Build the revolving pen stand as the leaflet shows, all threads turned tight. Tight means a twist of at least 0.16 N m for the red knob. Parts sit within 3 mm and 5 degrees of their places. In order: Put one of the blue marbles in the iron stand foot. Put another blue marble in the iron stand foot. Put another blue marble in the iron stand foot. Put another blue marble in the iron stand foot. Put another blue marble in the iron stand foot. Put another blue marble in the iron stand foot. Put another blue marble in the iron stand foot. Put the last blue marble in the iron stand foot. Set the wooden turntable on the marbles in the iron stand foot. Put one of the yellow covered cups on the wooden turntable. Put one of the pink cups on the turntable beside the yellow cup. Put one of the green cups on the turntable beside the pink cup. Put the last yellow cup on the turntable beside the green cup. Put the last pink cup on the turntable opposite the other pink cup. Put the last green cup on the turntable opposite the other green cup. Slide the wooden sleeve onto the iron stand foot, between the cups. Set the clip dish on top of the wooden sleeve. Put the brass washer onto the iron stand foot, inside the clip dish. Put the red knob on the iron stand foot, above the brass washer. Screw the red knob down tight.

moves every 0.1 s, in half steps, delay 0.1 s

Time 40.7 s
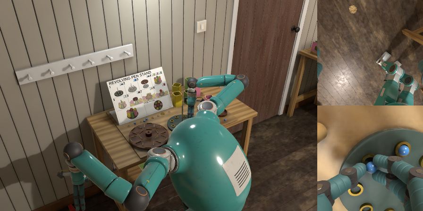C534 R547790660497599483485483403007t500487645i512512646m488510646e620723652 L415744463500600500497500600126t500575645i512426647m488426647e475715429

Rt500501500i500499500
Rt500499500i500501500m500501500
Rt500498500i500502500m500502500
Rt500496500i500504500m500504500
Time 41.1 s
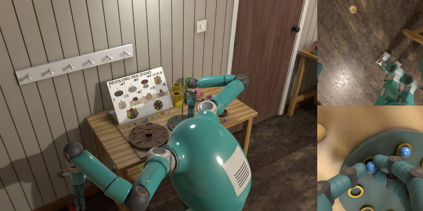C534 R547790660497599483485483403008t500486645i512513647m488511646e621723652 L415744463500600500497500600126t500575645i512426647m488426647e475715429

hold
Rt500498500i500503500m500504500
Rm500503500
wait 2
R500484513m500501500
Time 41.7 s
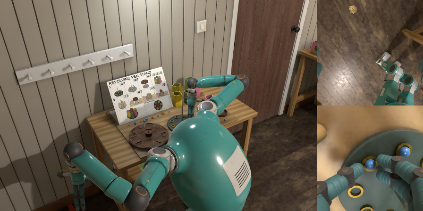C534 R547790660497599483485483403016t500483645i512517647m488516646e621723652 L415744463500600500497500600126t500575645i512426647m488426647e475715429

R496468525t500499500
R483454536
R467450545502502499500t500497500i500502500m500503500
R442458564504504499500t500498500
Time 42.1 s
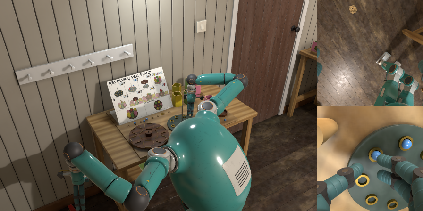C534 R546784665497599483485483403017t500482645i512517647m488517646e619722654 L415744463500600500497500600126t500575645i512426647m488426647e475715429

R417472579504506499500m500502500
R399488570503508497500
R390500548506508498500
R384508512508508499500
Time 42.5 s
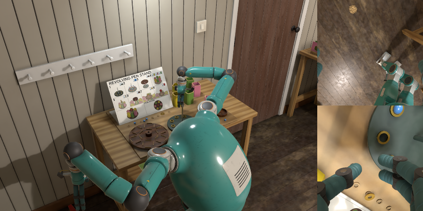C534 R529778680498599485480485403021t500480645i512519647m488519646e601719666 L415744464500600500497500600126t500575645i512426647m488426647e475715429

R379510480510510499500e392492537
R379512455509512497500e391486527
R379510438508512497500
R381510431508510499500
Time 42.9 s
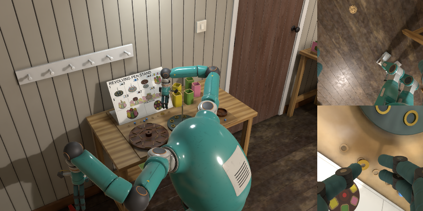C534 R503780678499600491473492404021t500480645i512519647m488519646e577717675 L415744463500600500497500600126t500575645i512426647m488426647e475715429

R382510433508510499500
R378512440506510500500
R376512447506508500500e371496476
R385510461504506501500
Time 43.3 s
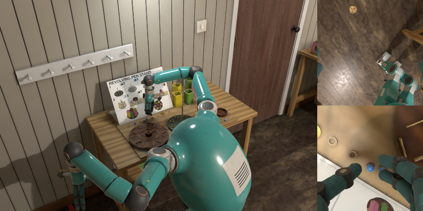C534 R476782663500600497465497406021t500480645i512519647m488519646e550717675 L415744463500600500497500600126t500575645i512426647m488426647e475715429

R400504475503504501500
R432496487
R462492494
R483510500
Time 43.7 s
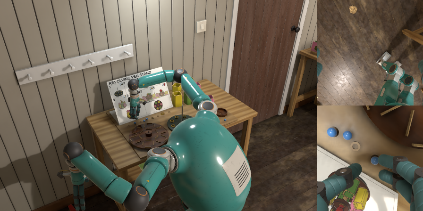C534 R455783657501600499462500407021t500480645i512519647m488519646e528717668 L415744463500600500497500600126t500575645i512426647m488426647e475715429

R496532499
R501528502
hold
R500500500
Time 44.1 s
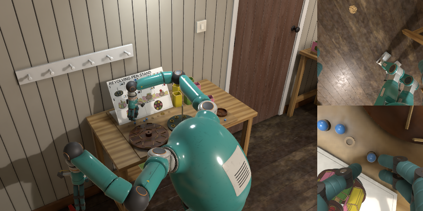C534 R453787657500600499462500407021t500480645i512519647m488519646e526719668 L415744464500600500497500600126t500575645i512426647m488426647e475715429

hold
R500504500
R500520500502500499500
R501538497
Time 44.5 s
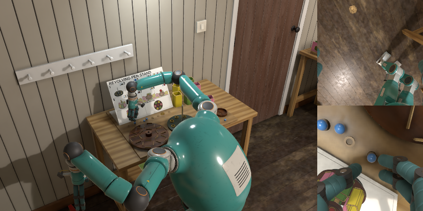C534 R453788657500600500462500407021t500480645i512519647m488519646e526719668 L415744463500600500497500600126t500575645i512426647m488426647e475715429

R501538497
R502528499t500504500i500496500m500496500
R500516500t500505500i500495500
R500510500t500505500i500495500m500496500
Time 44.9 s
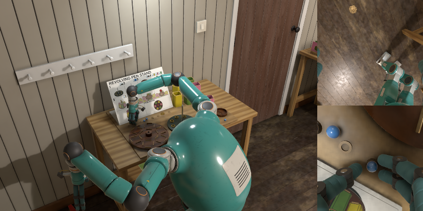C534 R453795657500600500463501407018t500482645i512517647m488517646e525722668 L415744463500600500497500600126t500575645i512426647m488426647e475715429

R500506500t500505500i500495500m500496500
Rt500505500i500495500m500496500
Rt500505500i500495500m500496500
Rt500503500i500494500m500495500
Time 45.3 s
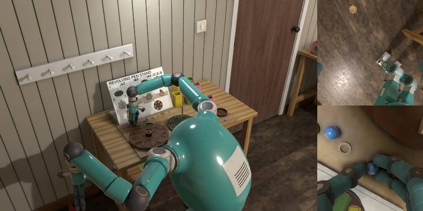C534 R453796657500600501463501407009t500487646i512512647m488513647e525723668 L415744463500600500497500600126t500575645i512426647m488426647e475715429

Rt500503498i500498498m500498499
Rt500504498i500498498
hold
hold
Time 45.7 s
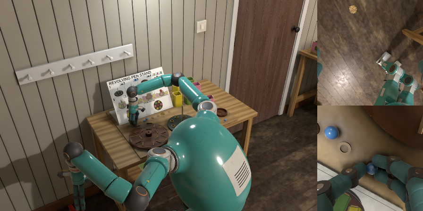C534 R453796657500600501463501407007t500487646i512511646m488513646e525723668 L415744463500600500497500600126t500575645i512426647m488426647e475715429

R502478499
R508454497
R530442494499498498500
R557444489499494496500
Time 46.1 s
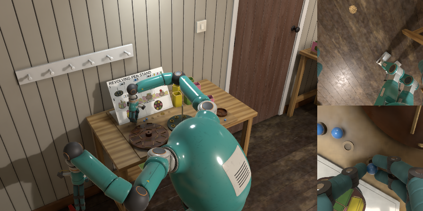C534 R454790656500600500463500407007t500488645i512511646m488513646e526721668 L415744463500600500497500600126t500575645i512426647m488426647e475715429

R593460481499490492500e570466518
R618480474498486488500e583472520
R624498472496484489500
R622508473495484487500
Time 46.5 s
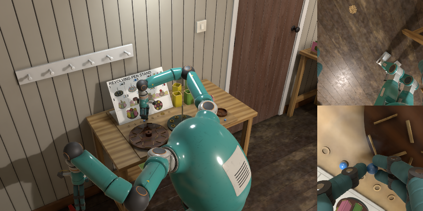C534 R476783652506600500471501404007t500488645i512511646m488513646e541714672 L415744463500600500497500600126t500575645i512426647m488426647e475715429

R616510475495486487500
R610508477496488489500
R604508477497488491500
R598506479497490491500
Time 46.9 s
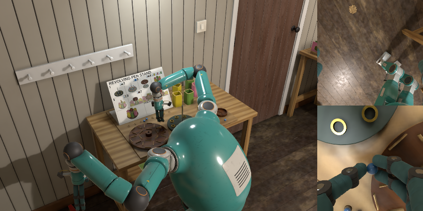C534 R501784646514599498481501402007t500488645i512511646m488513646e559715675 L415744463500600500497500600126t500575645i512426647m488426647e475715429

R574500483
R547498490
R523514494
R512530498
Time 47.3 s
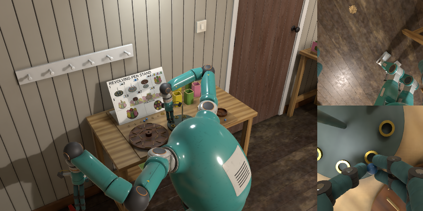C534 R515785643517599497484500401007t500488645i512511646m488513646e572715675 L415744463500600500497500600126t500575645i512426647m488426647e475715429

R504524501e500498500
R500510500e500496500
hold
hold
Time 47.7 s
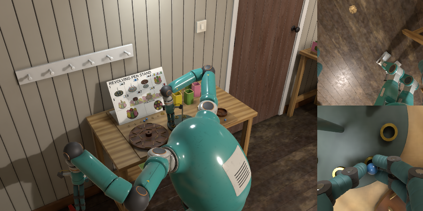C534 R516789643517598497484500401007t500488645i512511646m488513646e573716675 L415744463500600500497500600126t500575645i512426647m488426647e475715429

R500506500
R500512500t500502499i500499500
Rt500501500m500499500
Rt500499500i500501500m500501500
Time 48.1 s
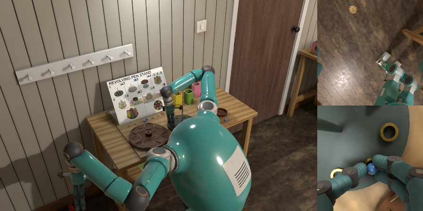C534 R516790643517598497484500401007t500487645i512511647m488513646e572716675 L415744463500600500497500600126t500575645i512426647m488426647e475715429

Rt500498500i500502500m500502500
Rt500496500i500504500m500504500
Ri500504500m500504500
Rt500497500m500502500
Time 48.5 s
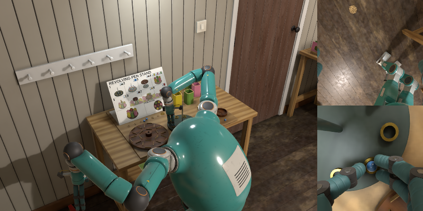C534 R516790643517598497484500401013t500484646i512514647m488516647e572717675 L415744463500600500497500600126t500575645i512426647m488426647e475715429

Ri500502500
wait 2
R494480502
R485462505500498500500
R458460514499490503500
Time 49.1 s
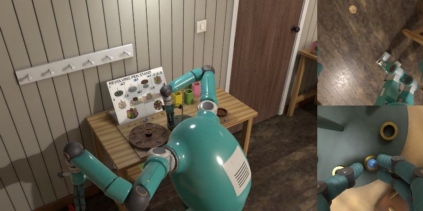C534 R515787643517598497484500401017t500482646i512517647m488517647e572716675 L415744463500600500497500600126t500575645i512426647m488426647e475715429

R431468526498480507500t500498500i500502500m500502500
R405484539496462512500e441494501
R389498546497446516500t500498500i500502500e432498500
R383506548498440518500
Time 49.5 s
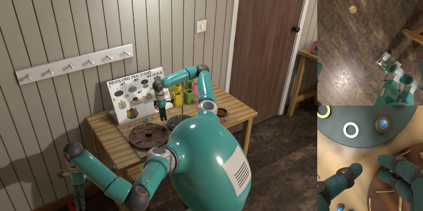C534 R498782650511599498506497400020t500481646i512518647m488518647e564714675 L415744463500600500497500600126t500575645i512426647m488426647e475715429

R387510547500444517500
R399508543501454515500
R413504536501468510500
R439496525502484506500
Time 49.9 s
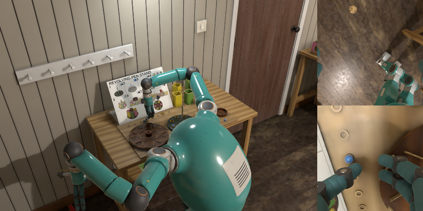C534 R475784660502600499543499410021t500480646i512519647m488519647e548717675 L415744463500600500497500600126t500575645i512426647m488426647e475715429

R465496516
R486512507
R496532501501500502500e494506500
R500526500
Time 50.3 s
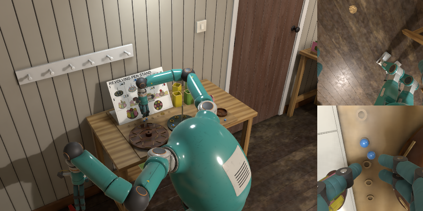C534 R468785663500600500547500412021t500480646i512519647m488519647e541719674 L415744463500600500497500600126t500575645i512426647m488426647e475715429

R500508500
hold
hold
R500520500
R500540500
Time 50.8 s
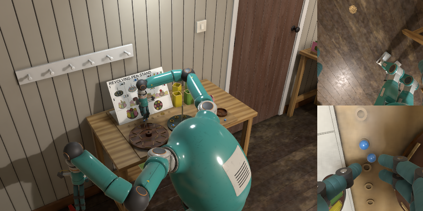C534 R468787663500600500547500412021t500480646i512519647m488519647e541719674 L415744463500600500497500600126t500575645i512426647m488426647e475715429

R503540501
R501526502t500505500i500495500m500496500
R500516500t500506500m500495500
R500512500t500506500i500494500m500495500
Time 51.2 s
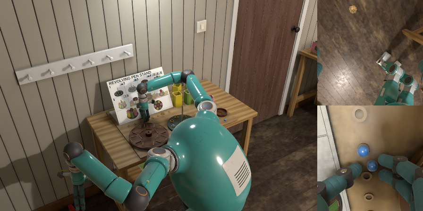C534 R468795663500600500547500412020t500481646i512518647m488518647e541722674 L415744463500600500497500600126t500575645i512426647m488426647e475715429

R500506500t500506500i500494500m500495500
Rt500506500i500494500m500495500
Rt500506500i500494500m500495500
Rt500501499i500493499m500499499
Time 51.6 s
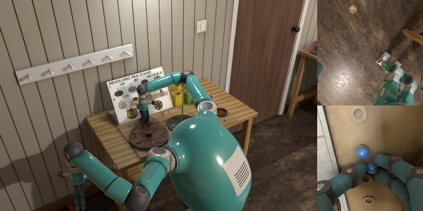C534 R468796663500600500547500412008t500488646i512513647m488513647e541723675 L415744463500600500497500600126t500575645i512426647m488426647e475715429

Rt500504498i500496498m500497499
Rt500505497i500495497m500496498
Rt500506498i500496498
hold
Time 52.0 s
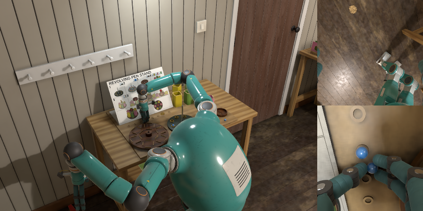C534 R468796663500600500547500412006t500488646i512512647m488513647e541723675 L415744463500600500497500600126t500575645i512426647m488426647e475715429

R500498500
R502482499
R508464499
R530454496500498500500
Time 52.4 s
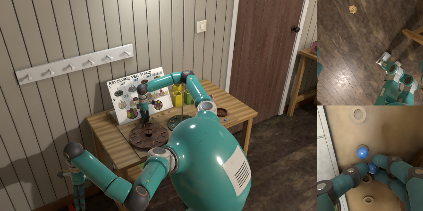C534 R468795663500600500547500412006t500489646i512512647m488512647e541722675 L415744463500600500497500600126t500575645i512426647m488426647e475715429

R556458491499494498500
R585472488500490500500
R607486486500484500500
R621494484500482500500e616488500
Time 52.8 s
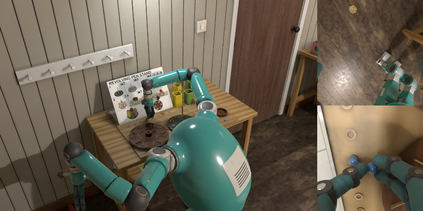C534 R480786661500600500550500414006t500489646i512512647m488512647e553718676 L415744463500600500497500600126t500575645i512426647m488426647e475715429

R623498483499482498500
R609496484499484498500
R589496488499490498500
R561496492
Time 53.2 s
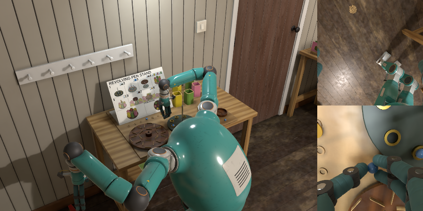C534 R505785657499600500561501421006t500489646i512512647m488512647e578717675 L415744463500600500497500600126t500575645i512426647m488426647e475715429

R534498495
R514514497
R503530501
R499524503
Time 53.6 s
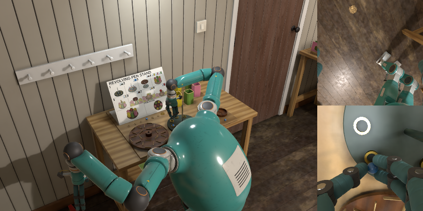C534 R515785656500600500563500422006t500489646i512512647m488512647e587718672 L415744463500600500497500600126t500575645i512426647m488426647e475715429

R500508500
hold
hold
R498506501
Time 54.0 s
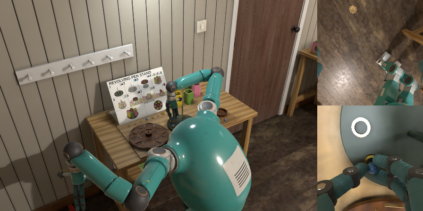C534 R515789656500600500563500422006t500489646i512512647m488512647e586718673 L415744463500600500497500600126t500575645i512426647m488426647e475715429

R498510501
R498510501
R498506501t500504499i500497499m500497499
R500504500t500501500i500499500m500499500
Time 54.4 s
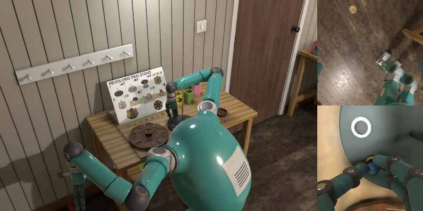C534 R514790656500600500563500422006t500489646i512512647m488512647e586719673 L415744463500600500497500600126t500575645i512426647m488426647e475715429

Rt500499500i500501500m500501500
R500500500t500498500i500502500m500502500
Rt500497500i500504500m500504500
Rt500496500i500505500m500505500
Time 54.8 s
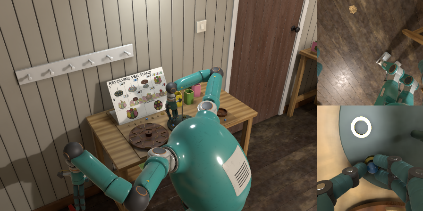C534 R514791656500600500563500422009t500487646i512513647m488514647e586719673 L415744463500600500497500600126t500575645i512426647m488426647e475715429

Rt500495499
Rm500501499
Rt500498499i500501499
Rm500499500
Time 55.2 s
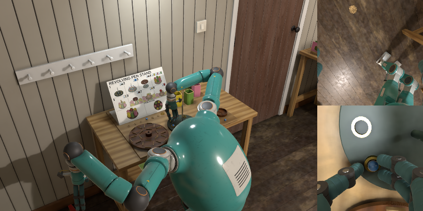C534 R514791656500600500563500422018t500482646i512517647m488518647e586719673 L415744463500600500497500600126t500575645i512426647m488426647e475715429

hold
hold
R498482501
R492464503500498500500
R471458508500490500500
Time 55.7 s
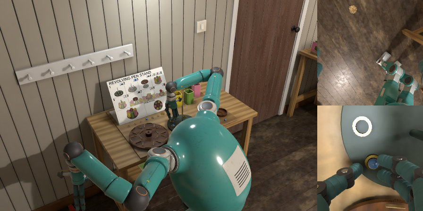C534 R514788656500600500563500422018t500482645i512517646m488517647e586718673 L415744463500600500497500600126t500575645i512426647m488426647e475715429

R448466514500480500500t500498500i500502500m500502500
R418482520500462500500e422488514
R396496525500444500500
R387504528501434502500
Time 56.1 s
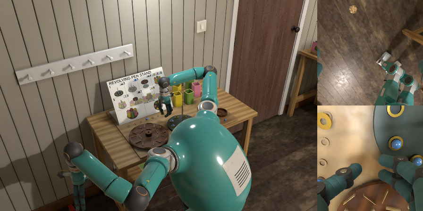C534 R500782660500600500578500438021t500480645i512519646m488518647e575717675 L416744463500600500497500600126t500575645i512426647m488426647e475715429

R390508529501434502500
R401506526501448502500
R420502519501468502500
R448496514501484502500
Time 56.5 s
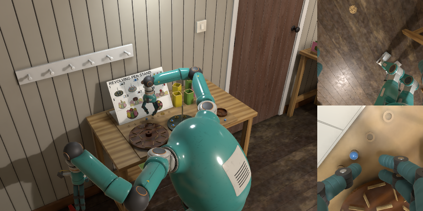C534 R477783666500600499597499476022t500480645i512519646m488519647e553718676 L415744463500600500497500600126t500575645i512426647m488426647e475715429

R473496507
R489514504
R497530503
R501526502
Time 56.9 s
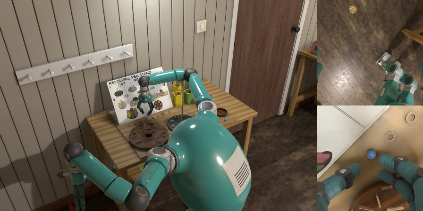C534 R472785667500600500598500480022t500480645i512519646m488519647e546720675 L415744463500600500497500600126t500575645i512426647m488426647e475715429

hold
hold
hold
R500520500500502500500
R500540500e496510501
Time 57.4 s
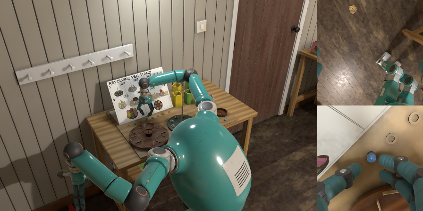C534 R472787667500600500598500480022t500480645i512519646m488519647e546721675 L415744463500600500497500600126t500575645i512426647m488426647e475715429

R500540500e496510501
R500526500t500504500i500496500m500495500e498506501
R500518500t500505500m500494500
R500512500i500496500m500494500
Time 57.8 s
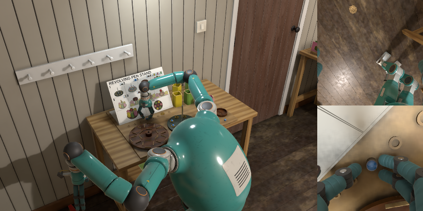C534 R472795668500600500598500479021t500480645i512519646m488518647e545723676 L415744463500600500497500600126t500575645i512426647m488426647e475715429

R500506500t500505500i500496500m500494499
Rt500505500i500496500m500494499
Rt500505500i500496500m500494500
Rt500499500i500495500m500500499
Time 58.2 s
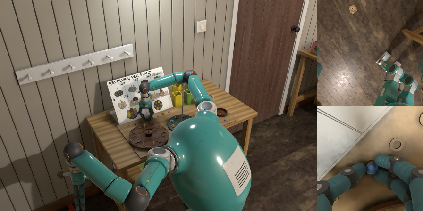C534 R472796667500600500598500479009t500486646i512514646m488512647e545724676 L415744463500600500497500600126t500575645i512426647m488426647e475715429

R500502500i500495500m500500499
Ri500498500
Rt500505498i500499499m500495499
Rt500506498
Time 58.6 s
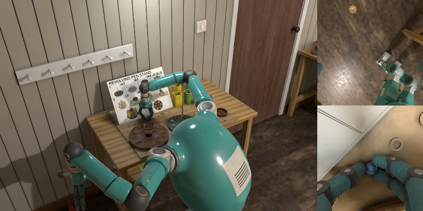C534 R472796667500600500598500479009t500485646i512511647m488512646e545724676 L415744463500600500497500600126t500575645i512426647m488426647e475715429

R500498500
R502480499t500504499i500498499
R508460499
R534454499502502499500
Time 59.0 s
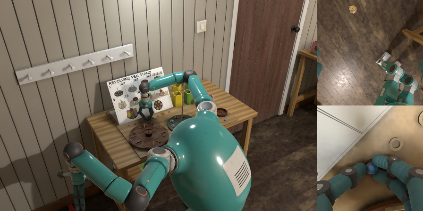C534 R472795667500600500598500479007t500487645i512511646m488511647e545723676 L415744463500600500497500600126t500575645i512426647m488426647e475715429

R566458501
R597472500500502500500
R621488501
R632496501500504500500
